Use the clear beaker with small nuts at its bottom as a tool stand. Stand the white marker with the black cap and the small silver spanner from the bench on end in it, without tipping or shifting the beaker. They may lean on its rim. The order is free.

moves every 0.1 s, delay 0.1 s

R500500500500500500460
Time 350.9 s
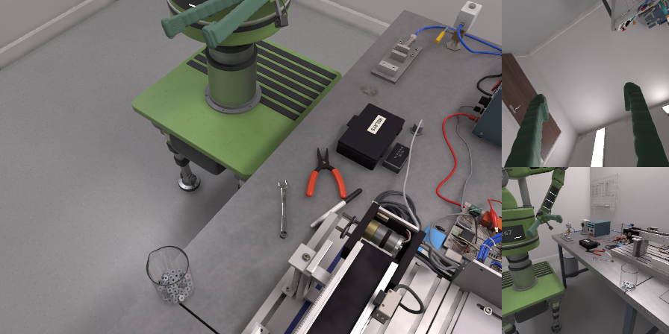C553 R468626425427507432562463430140e566535457

R501501499499501498460
R503503496499504494460
R506505494498507490500
R508508491497509487460
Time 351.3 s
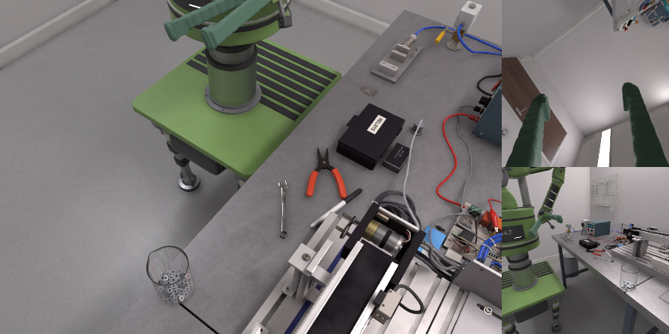C553 R469627424425511435556459428130e565532456

R510509489497509486460
R511510488498510485460
R512510488498510484460
R513511487499510483460
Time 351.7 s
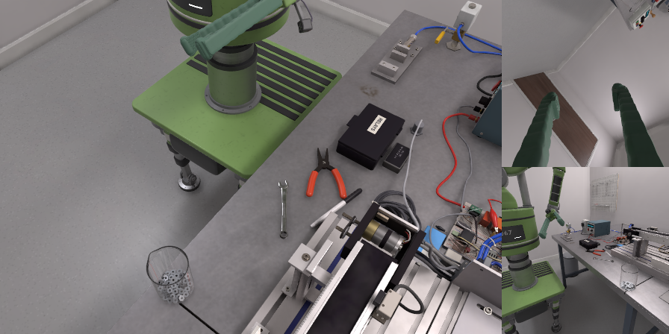C553 R475632419420527447531444423090e553514453

R513512486499510483460
R513511486500510484460
R513511486500509484460
R513512486501509483460
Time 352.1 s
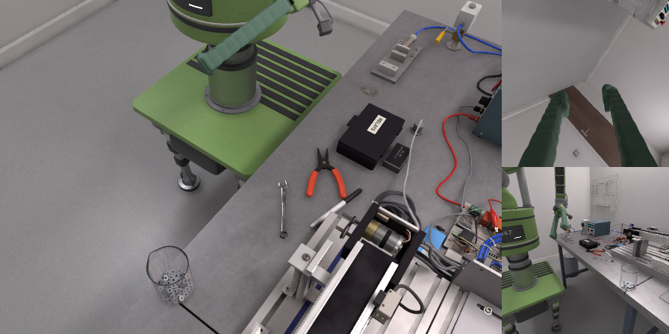C553 R480637413421547460505440420054e541502451

R513512486501510483460
R514512486501510483465
R515511486501509483500
R514511486501509483500
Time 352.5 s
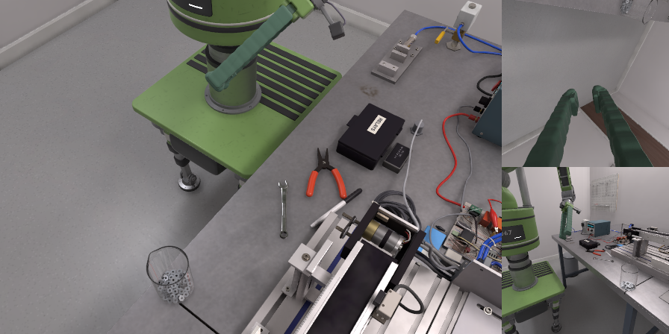C553 R487642407430566472478443421018e530494449

R513511487501509483500
R513511487501508483500
R513510487501508482500
R513509487500509482500
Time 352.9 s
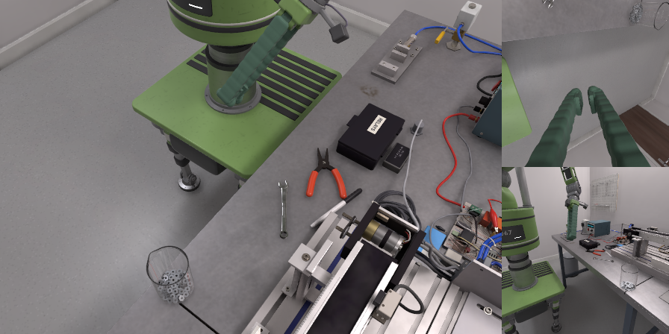C553 R492647401446582482454454424010e519489448

R513509487499509483500
R513510488499509483500
R512509488498510483500
R512509487497510483500
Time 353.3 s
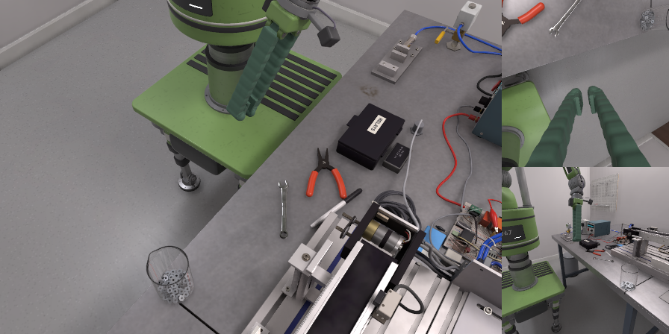C553 R497650396463592487436465432010e512487446

R512509488497510484500
R512509488496510484500
R512509488495511484500
R512508488495511485500
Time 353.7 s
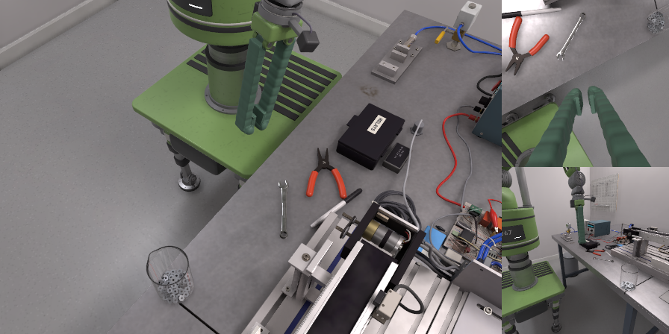C553 R504655390487598486417481447010e503487443

R512508488494512486500
R512509487493512487500
R512510487493513487500
R512511488492514488500
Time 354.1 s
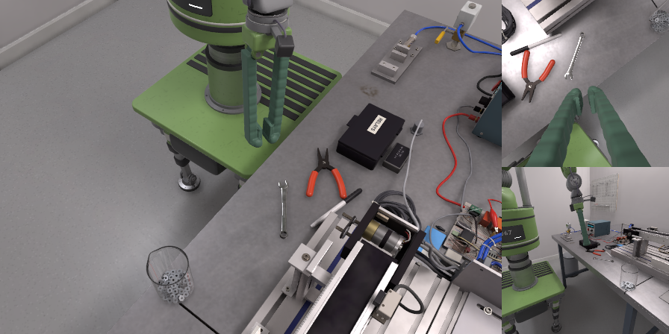C553 R509659385503597478407494465010e499489440

R512512487491514490500
R512513487490514492500
R513514486489514495500
R512516486488515497500
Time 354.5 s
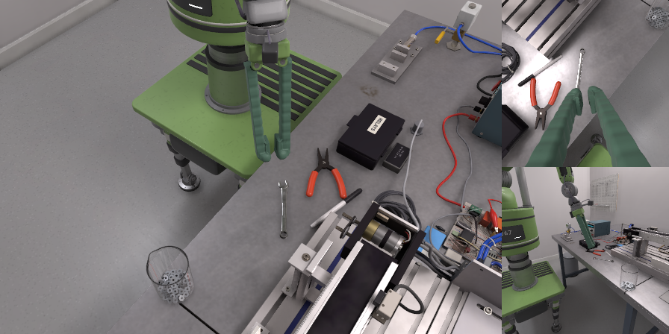C553 R514664380508593465401502483010e500493436

R512521485488514499500
R513528485488511502500
R511530487491508503500
R507527492
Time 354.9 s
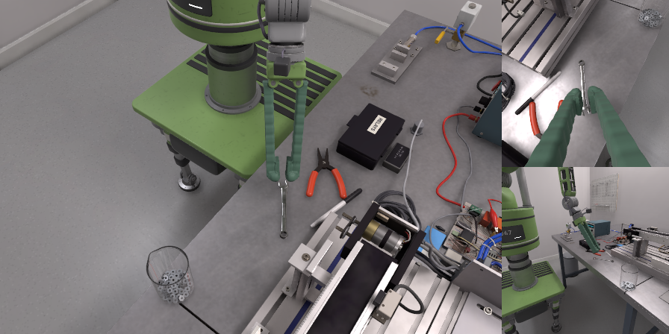C553 R519674373500586449400501502010e512505430

R504518497
R501508499
hold
R500500500
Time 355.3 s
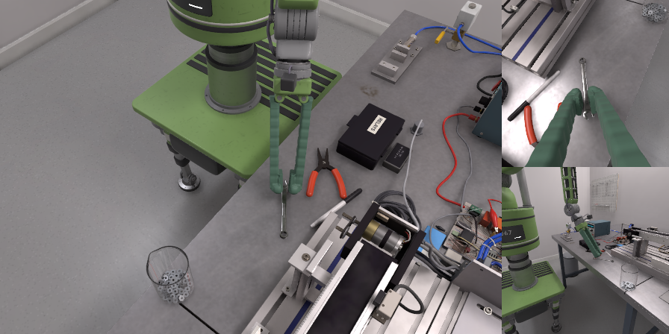C553 R520680371498585447400500504010e517514426

hold
R500501499
R500503497
R500504496
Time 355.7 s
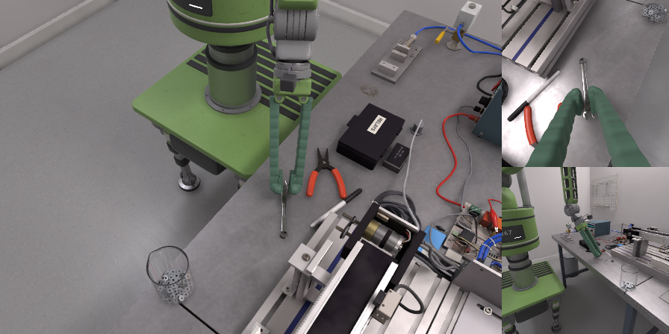C553 R520681371498585447400500504010e517514426

R499503496
R499503496500501500500
R499504496
R500505498
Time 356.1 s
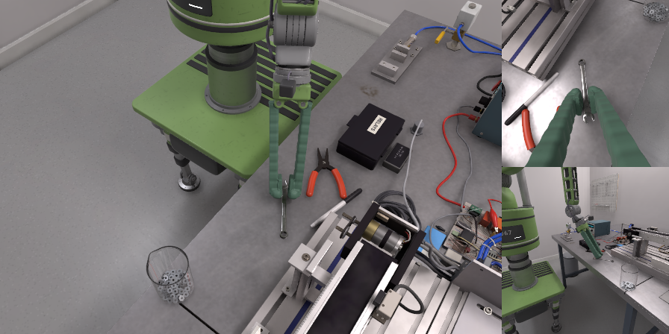C553 R520682369498585447400500504010e517516425

R500505500
R500505500
R500506500
R500506500
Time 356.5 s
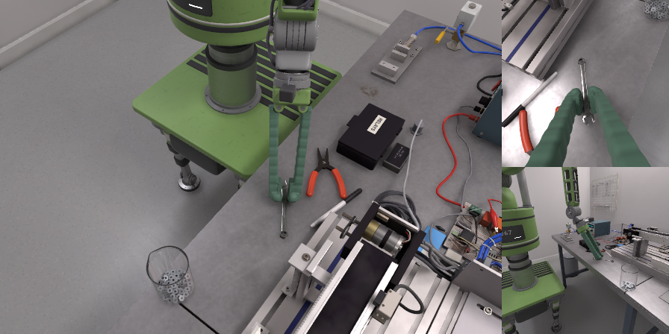C553 R520684369498585447400500504010e517518424

R500500500
hold
hold
hold
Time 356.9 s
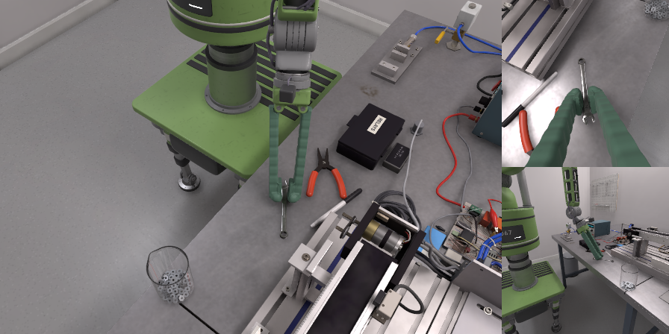C553 R520684369498585448400500504010e517518424

hold
hold
R496501504500495500500
R491501509500489500500
R485501514500485500500
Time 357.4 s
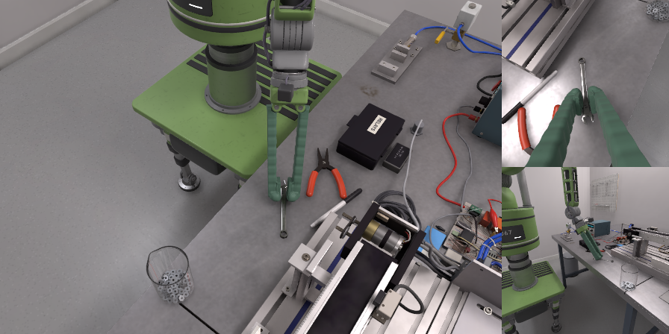C553 R519684370500585447400500499011e516518424

R482501516500482500500
R479502518501481500500
R477502518501481500500
R475501519501481500500
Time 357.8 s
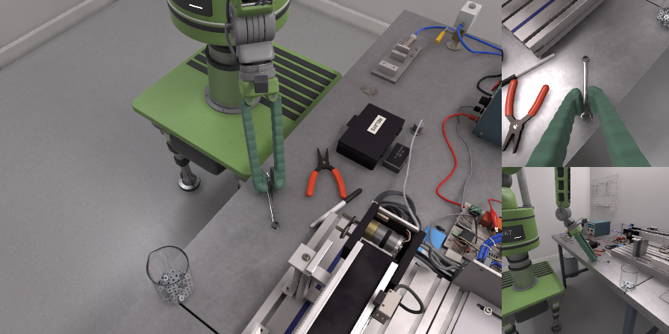C553 R511684376514585449404500473011e502517420

R475502519500481500500
R478501516500484500500
R483501512501489501509
R490501507500494500500
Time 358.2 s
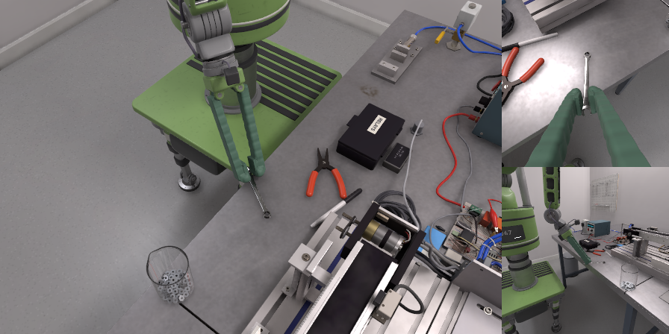C553 R501684384526585455413500450010e481517418

R496501501
hold
hold
hold
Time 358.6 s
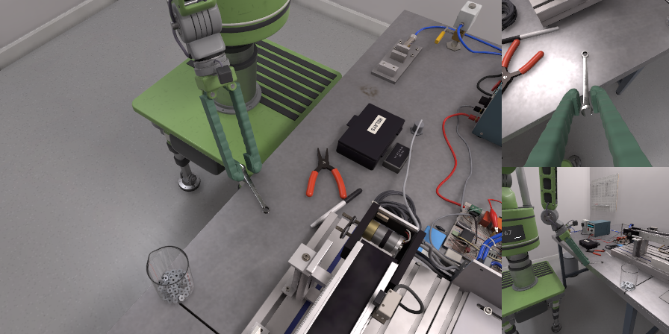C553 R499685385528585455415500447020e476518418

hold
hold
hold
R500503499497504498500
R500506499495508497480
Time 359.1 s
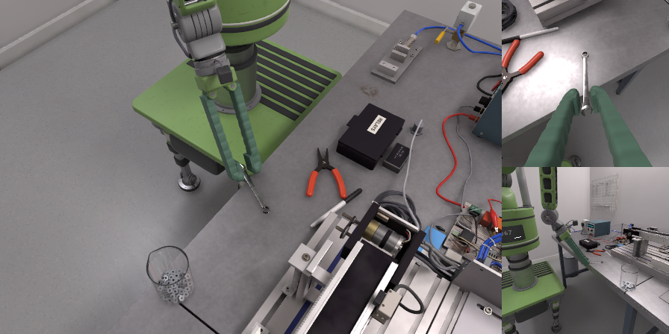C553 R499685384528585455415500448020e476519417

R500505500496506498500
hold
hold
hold
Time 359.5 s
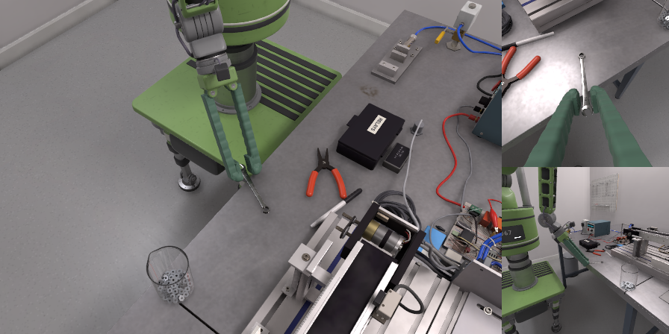C553 R500685385527582449411501454018e476522416

hold
hold
hold
R500501498
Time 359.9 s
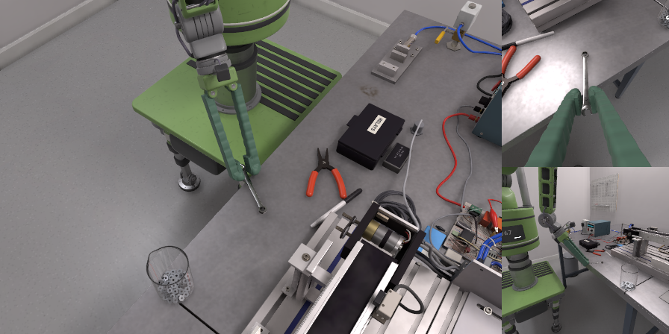C553 R500686385527582449411501454013e476522416

R501497496
R503492494
R505488491
R506486488
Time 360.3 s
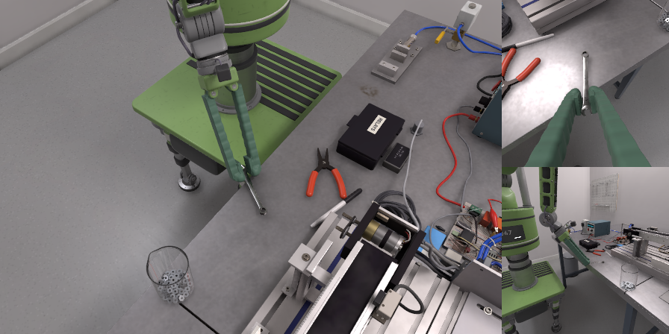C553 R500684383527582449411500454013e478520417

R505488489
R503490493
R502495497
R501498499
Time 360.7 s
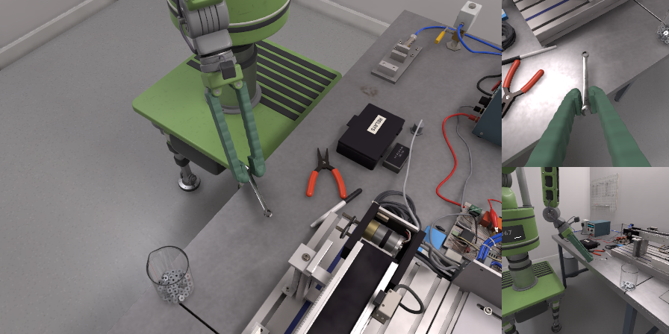C553 R502679379526582449411500454013e480514420

hold
hold
R497495497500497503500
R495490494499494506500
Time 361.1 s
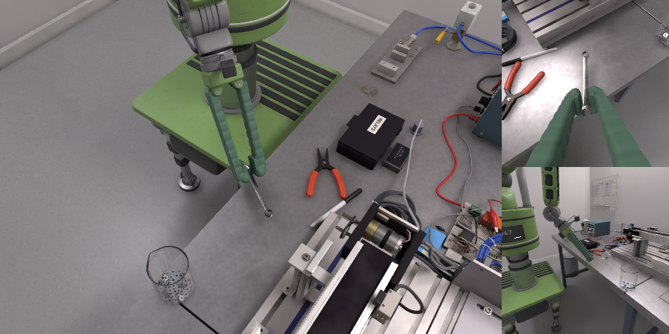C553 R502679379527582449411500454013e480514420

R492484491499491508500
R490480488499489510500
R489478487500488512500
R489477486500487513500
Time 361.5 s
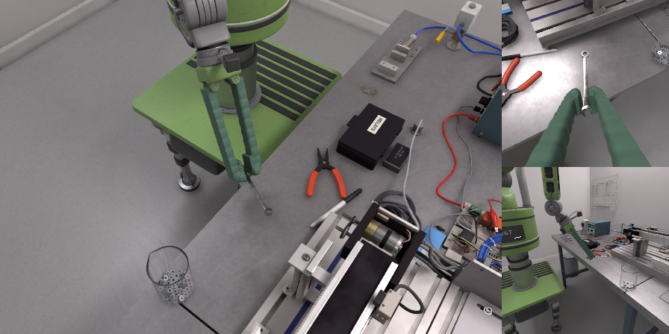C553 R499672375524584451419489443013e480507424

R488477485499487513500
R487479484499488513500
R487480484500488513500
R487480484500487513500
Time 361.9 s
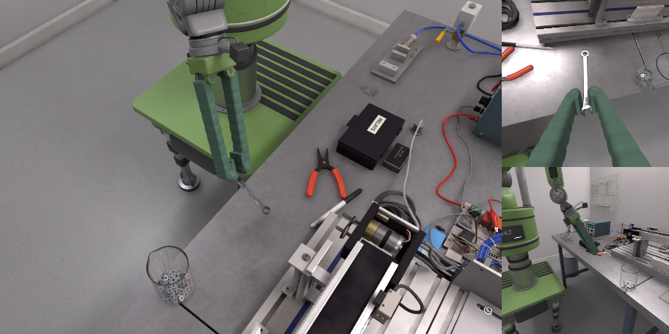C553 R493662368515588454437473427013e481495432

R486480482500487513500
R485482481501488513500
R484483481501488513500
R484483480501488513500
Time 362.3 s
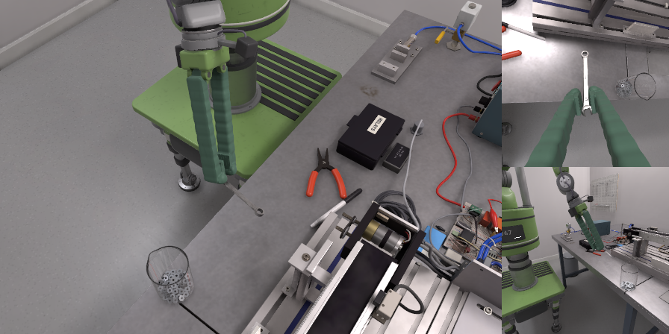C553 R487654360507590458459464416013e482491436

R483483479502488513500
R482484478503489514500
R480484476503489513500
R480485476504489513500
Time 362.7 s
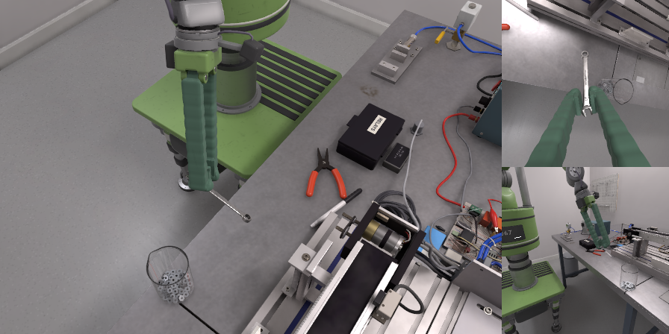C553 R481648353497592460480461410013e483490437

R480487476504488514500
R480488475504488514500
R480489475504489514500
R479490476505490514500
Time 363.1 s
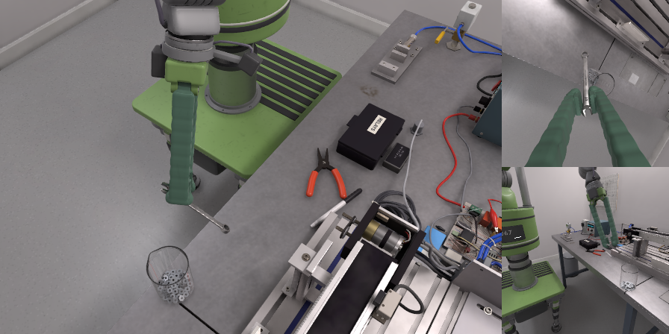C553 R471642341484593465507466406012e483494433

R480490475506490514500
R480491475506490514500
R478492474507490514500
R478492473507491514500
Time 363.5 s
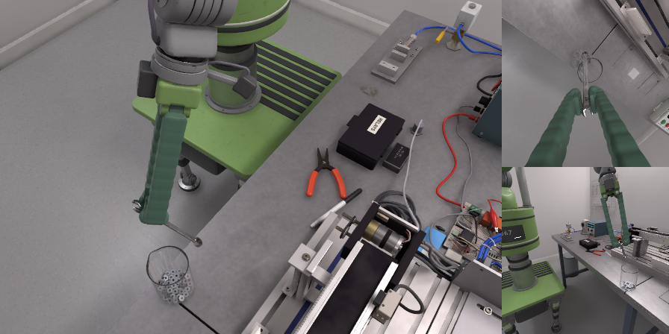C553 R464638331472591470525477406012e484499429

R478493473507492513500
R479493475506492512500
R483494480505494510500
R488495486503496508500
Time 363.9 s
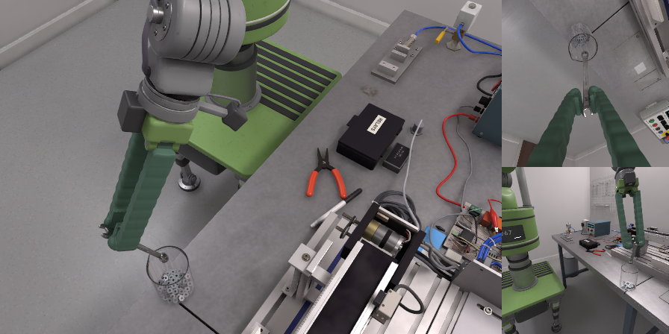C553 R454635320459588477540494408012e485511421

R493497492501497505500
hold
hold
hold
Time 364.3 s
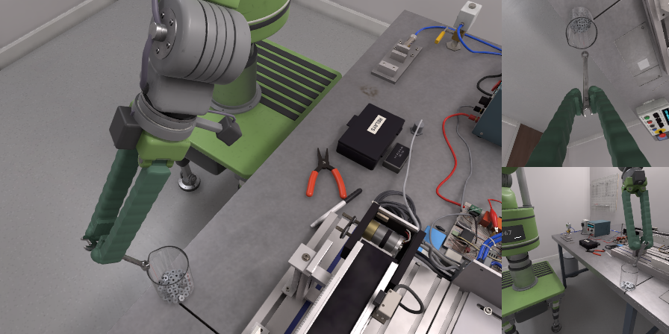C553 R451634316453586478544500410012e486516419

R504507501
R507515502
R511523503
R514529504
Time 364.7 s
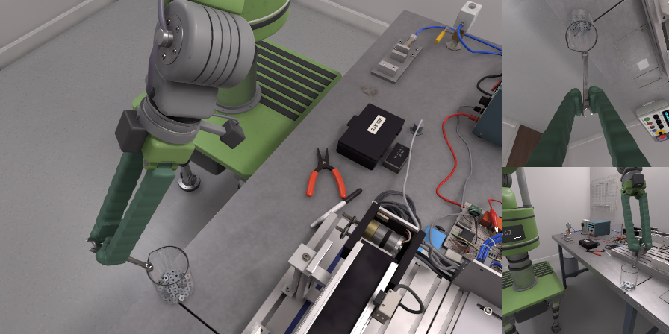C553 R452637316454586477544500410012e487517418

R515531505
R514532505
R514530504
R513528504
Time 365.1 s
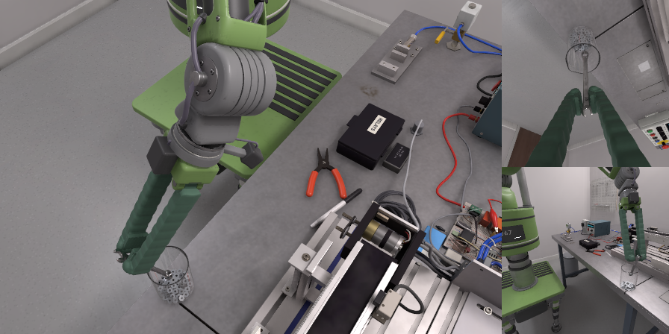C553 R459652318453586478544500410012e491526415

R510520503
R506513502500500500515
R503506501
hold
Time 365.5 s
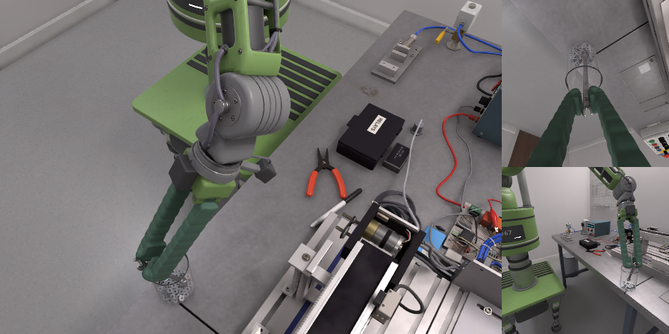C553 R463659319453585477544500410012e493529414

R500500500500500499500
hold
hold
hold
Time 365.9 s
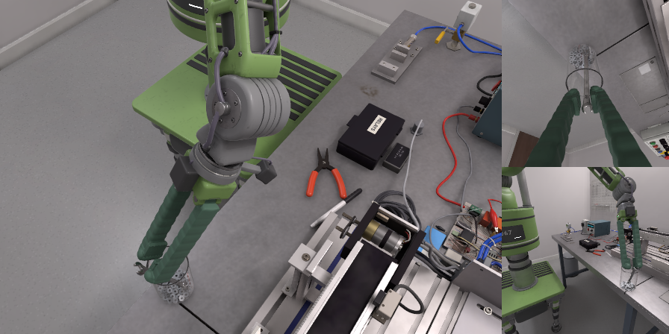C553 R463660320454586478544500410022e493529414

hold
hold
hold
R503490501
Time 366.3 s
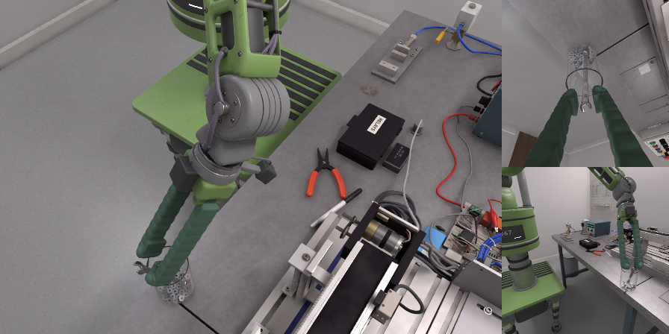C553 R463660320454586478544500410028e493529414

R507479503499499500500
R514469507499498500500
R522466511500497500500
R531472516501496500500
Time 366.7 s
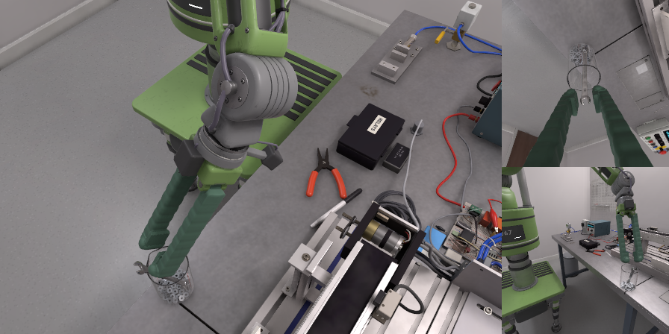C553 R467650322454585475546498411028e496518419

R539483521502496500500
R543496523
R544505523502499501486
R544510523
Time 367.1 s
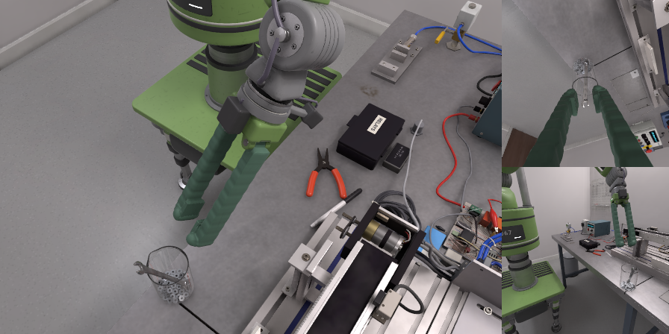C553 R482644330455586474550499413028e502511424

R544512523
R543513524501500500500
R543514524501499501500
R543513523500499501500
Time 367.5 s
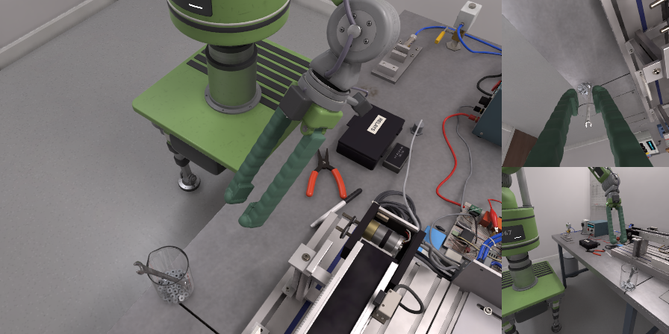C553 R501649340454585474551501414025e514511427

R543513523499499500500
R543513523499498500500
R543513523499498500500
R543513523499498500500
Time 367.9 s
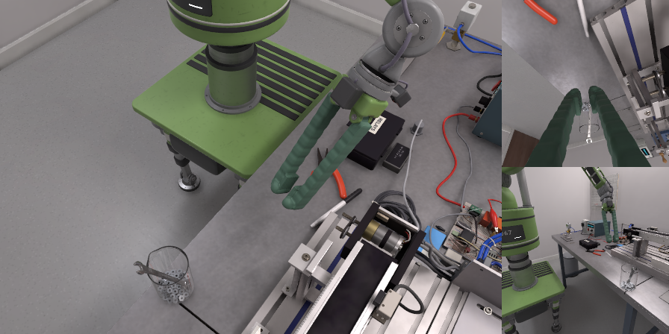C553 R520654350454584472553500415014e527514431

R543513523499498500500
R543515522498498500500
R542517522498498500500
R540521521498497500500
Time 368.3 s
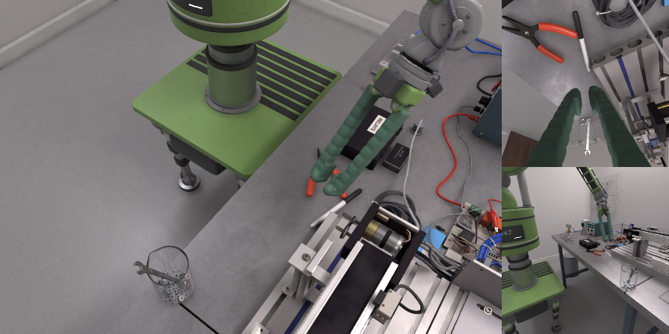C553 R539660361454583468555499417014e539518437

R537526519499496500500
R529533515501496500500
R521537510502496500500
R511533506502497500500
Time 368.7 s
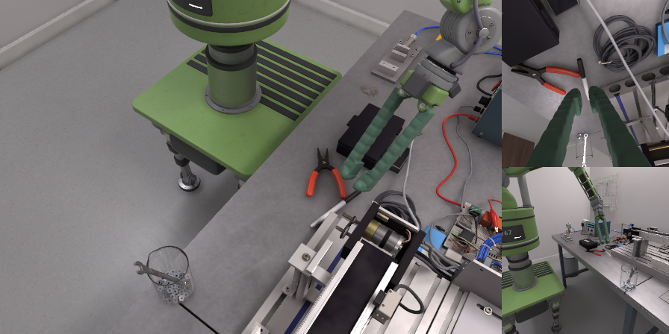C553 R555674370454582465560499420014e552532441

R506524503
R502512501
R500504500
R500500500500500500500
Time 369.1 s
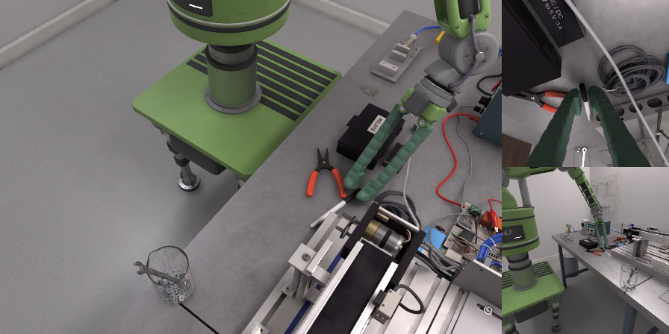C553 R558682371454582465561500421014e554537441

hold
hold
R499500500
R499501501500499500500
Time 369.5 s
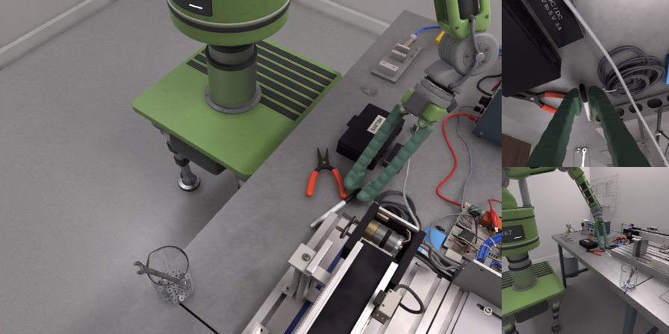C553 R558682371454582465561500421014e554537441

R499503502
R499505502500499500500
R499506501
R500506500
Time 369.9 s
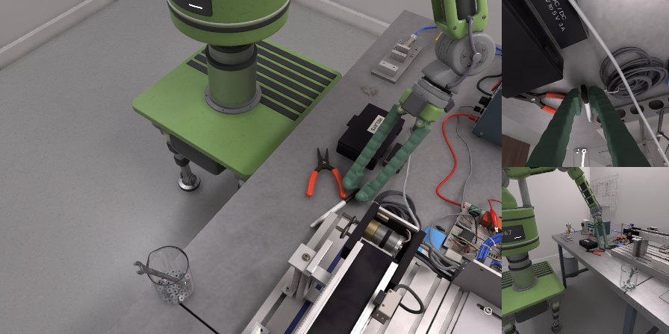C553 R557683371455582464562500422014e554538441

R500506500
R500500500
hold
hold
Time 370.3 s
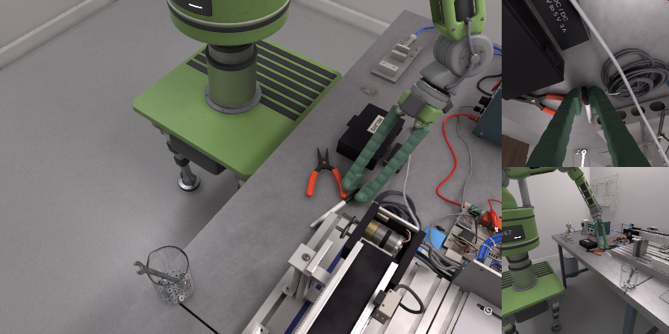C553 R557684371455582464562500422014e554538441

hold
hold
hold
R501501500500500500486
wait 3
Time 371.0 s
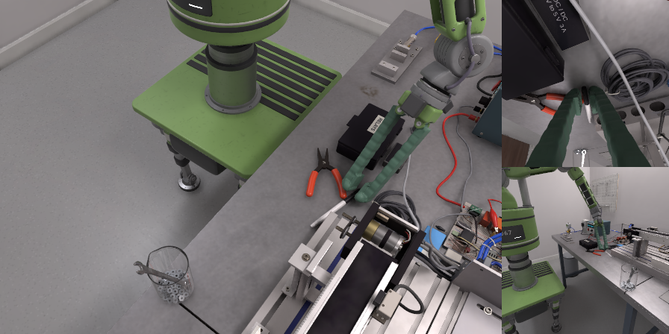C553 R557684372455582464562500422014e554538441

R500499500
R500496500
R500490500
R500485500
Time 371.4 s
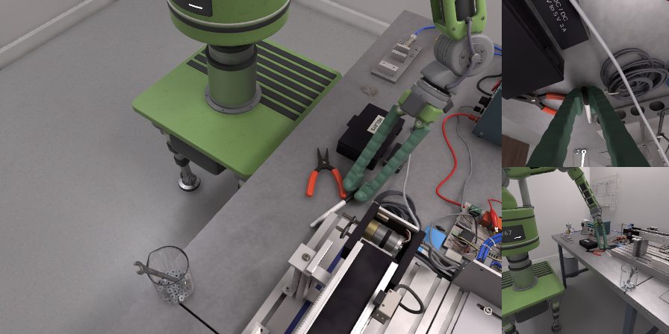C553 R557683371455582464562500422009e554537441

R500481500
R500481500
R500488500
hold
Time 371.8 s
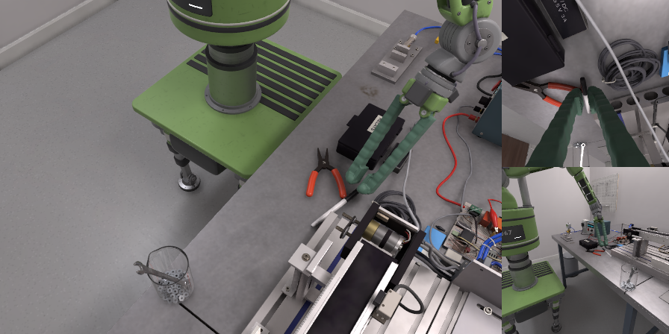C553 R557676371455582464562500422006e553531442

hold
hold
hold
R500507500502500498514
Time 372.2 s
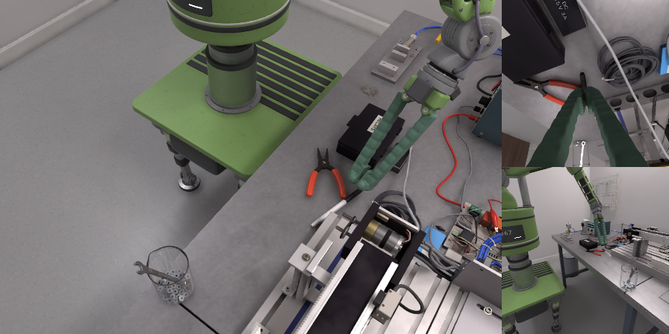C553 R557675372455582464562500422000e553531442

R501514500503500495500
R500517500504500495500
R500516501503500496500
R501510500
